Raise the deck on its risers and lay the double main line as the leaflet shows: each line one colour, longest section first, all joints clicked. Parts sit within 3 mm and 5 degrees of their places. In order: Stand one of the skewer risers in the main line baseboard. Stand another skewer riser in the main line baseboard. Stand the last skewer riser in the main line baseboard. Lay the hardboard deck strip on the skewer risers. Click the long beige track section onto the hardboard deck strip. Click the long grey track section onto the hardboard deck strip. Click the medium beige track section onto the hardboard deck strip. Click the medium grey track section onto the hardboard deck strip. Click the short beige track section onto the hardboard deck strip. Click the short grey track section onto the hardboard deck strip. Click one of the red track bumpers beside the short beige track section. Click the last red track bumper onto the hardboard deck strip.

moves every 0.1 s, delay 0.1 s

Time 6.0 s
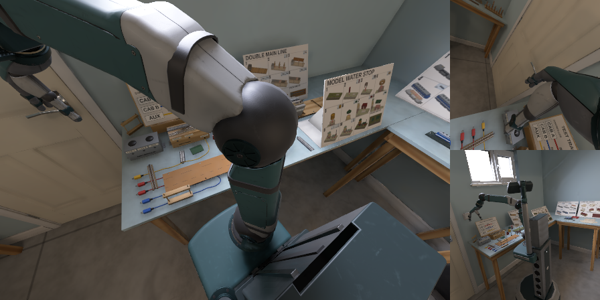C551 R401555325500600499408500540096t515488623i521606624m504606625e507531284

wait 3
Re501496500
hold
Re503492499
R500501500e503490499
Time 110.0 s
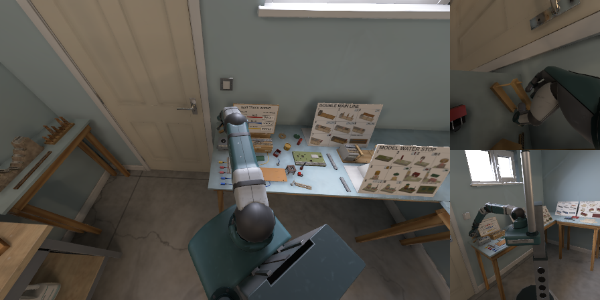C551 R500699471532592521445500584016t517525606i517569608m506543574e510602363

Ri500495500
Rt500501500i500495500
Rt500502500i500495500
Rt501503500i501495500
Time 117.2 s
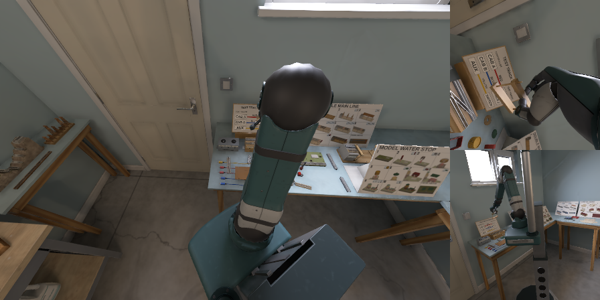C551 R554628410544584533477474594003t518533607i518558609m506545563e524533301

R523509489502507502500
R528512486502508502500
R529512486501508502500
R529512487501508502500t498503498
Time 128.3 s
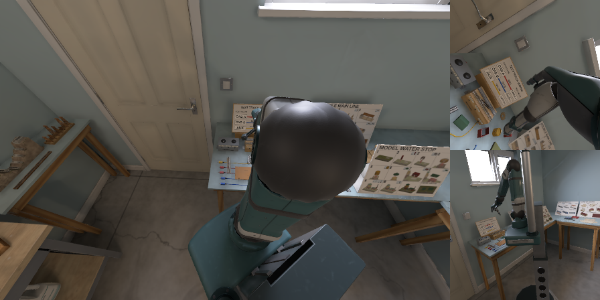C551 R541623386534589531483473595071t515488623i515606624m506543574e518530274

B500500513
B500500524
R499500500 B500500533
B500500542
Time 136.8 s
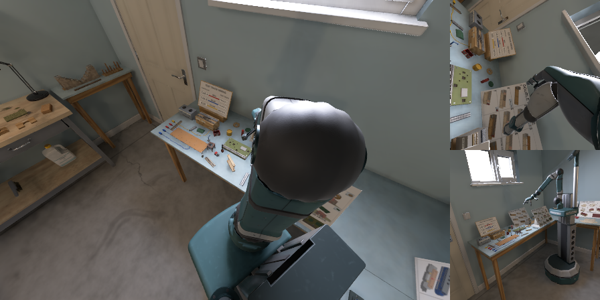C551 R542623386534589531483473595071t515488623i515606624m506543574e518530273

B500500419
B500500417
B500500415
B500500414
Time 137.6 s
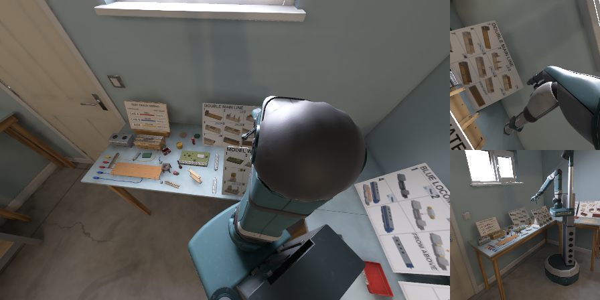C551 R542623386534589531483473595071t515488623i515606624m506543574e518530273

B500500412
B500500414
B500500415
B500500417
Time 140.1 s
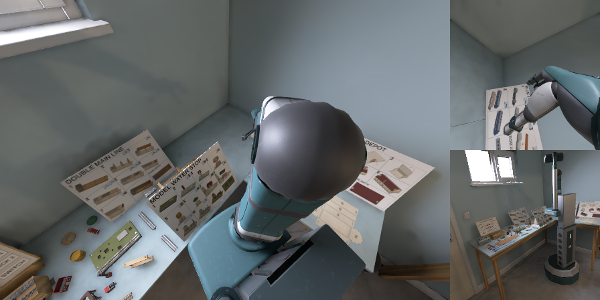C551 R541623387534589531483473595071t515488623i515606624m506543574e518530274

R492483501501498500500
R479482502503495500500
R466486504504492501500
R455491505504489501500
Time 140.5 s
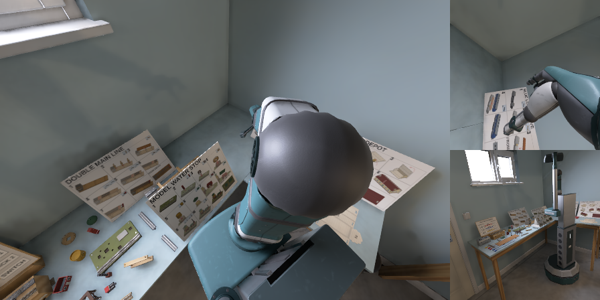C551 R535617388532588535478471593071t515488623i515606624m506543574e518531269

R449495504504488502500
R446497501504487502500
R444497498503487502500
R444498495502487503500
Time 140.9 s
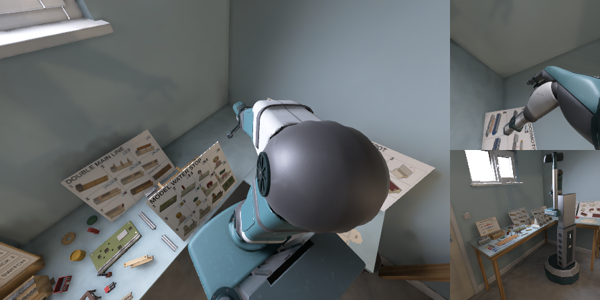C551 R517615389525586544465466587071t515488623i515606624m506543574e519531267

R444499492502487503500
R444500489501486503500
R445500487500486502500
R445500484500486502500
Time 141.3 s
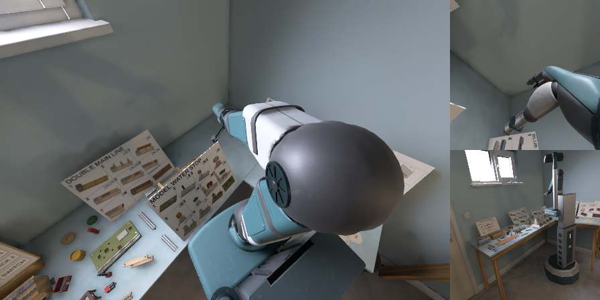C551 R494615387513586550450462578071t515488623i515606624m506543574e522531267

R446500481500486503500
R447500478499487503500
R448500476498487502500
R450500473498486502500
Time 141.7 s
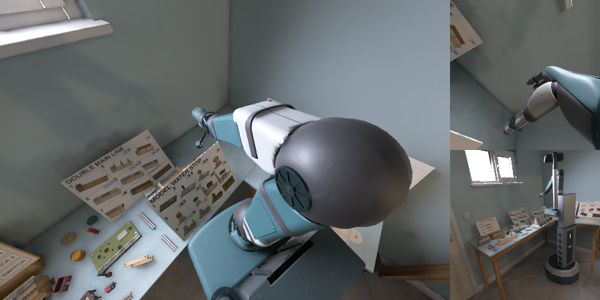C551 R473614380501586551437461567071t515488623i515606624m506543574e524531269

R451501471498486502500
R453502468497487501500
R455502466497487501500
R456502463497487501500
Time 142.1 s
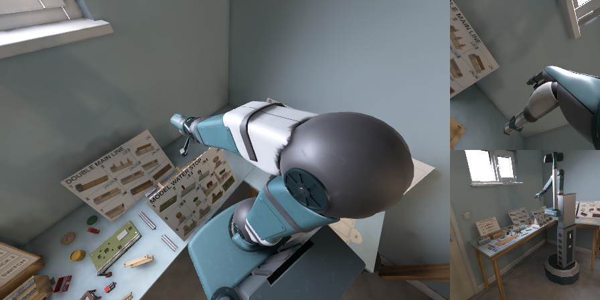C551 R450615367489588547425462554071t515488623i515606624m506543574e526531271

R458502461497486500500
R460502459496486499500
R462502457496487499500
R464503455496487499500
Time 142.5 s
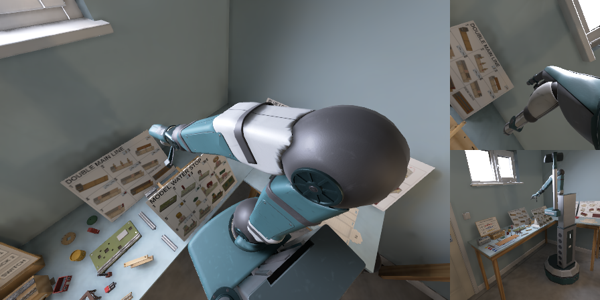C551 R435615353483589541416465542071t515488623i515606624m506543574e526531273

R469503457496488499500
R480502471497492499500
R491501487
hold
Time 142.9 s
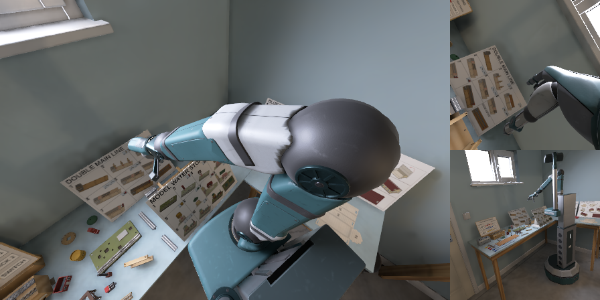C551 R424616338479592534410468530071t515488623i515606624m506543574e526531275

hold
hold
hold
R489502481498495499500
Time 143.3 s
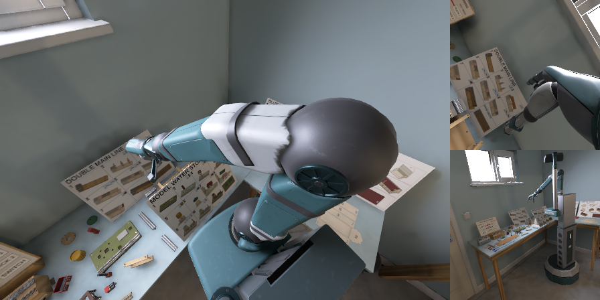C551 R423616337478592533410468529071t515488623i515606624m506543574e525530275

R479504462497490498500
R476505452497487496500
R477505449496487496500
R480506448496487496500
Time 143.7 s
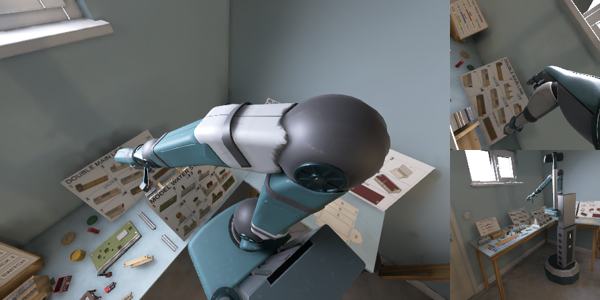C551 R416618325478593528406472519071t515488623i515606624m506543574e524530277

R482508447496487495500
R485509446496488494500
R487511445496488494500
R490514445497488494500
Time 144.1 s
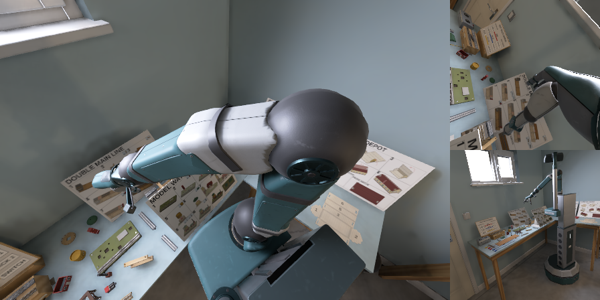C551 R409621304481596519402480504071t515488623i515606624m506543574e521530279

R492517446497488493500
R495521447498488493500
R498526449498489493500
R500534455498491493500
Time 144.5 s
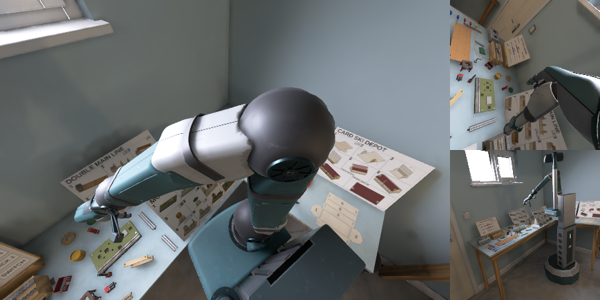C551 R405630280488598513402490485071t515488623i515606624m506543574e511531279

R501541462499492494500
R501547471499494495500
R501550479499496497500
R502552486499497498500
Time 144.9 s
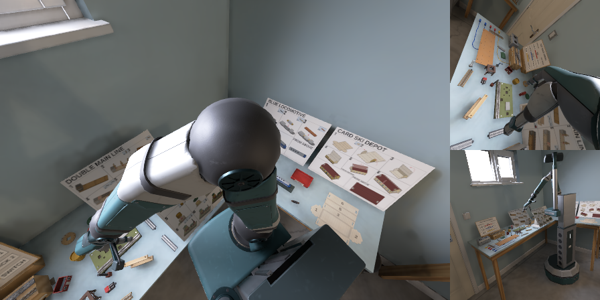C551 R405645267495599511403498476071t515488623i515606624m506543574e499533277

R501552492
R501548496
R501543498500500500500
R501535499
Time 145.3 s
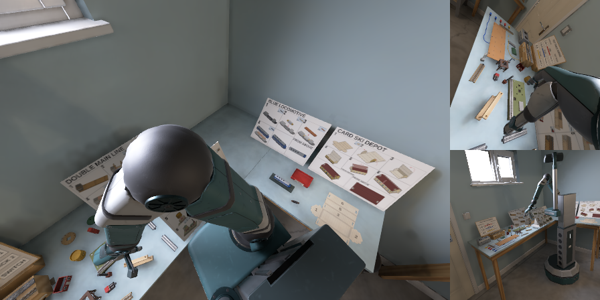C551 R406669263497599511404500474071t515488623i515606624m506543574e477541274

R501528500500500500500
R500521500
R500515500
R500508500
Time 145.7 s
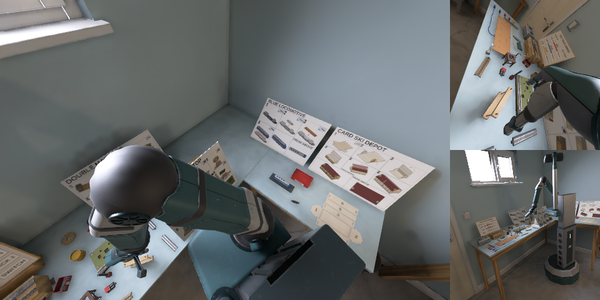C551 R406680263497599511404500474071t515488623i515606624m506543574e470546273

hold
hold
hold
hold
R500507495501498500500
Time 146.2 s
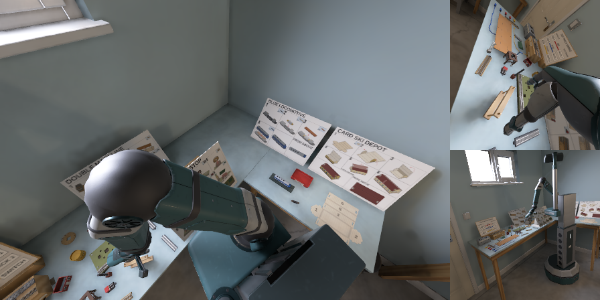C551 R406682263497599511404500474071t515488623i515606624m506543574e468548273

R499515491502496500500
R499524492501496500500
R500527495501497501500
R500524497
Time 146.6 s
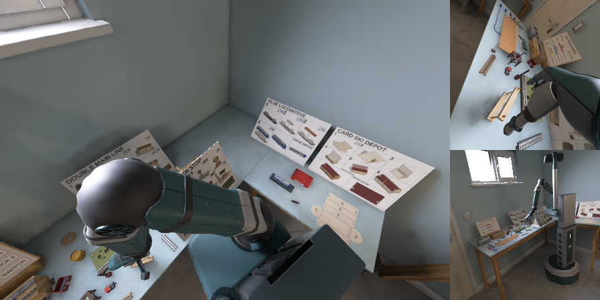C551 R406689261497599512405501469071t515488623i515606624m506543574e461554270

R500519499
R501512500
R501506500
R500502500
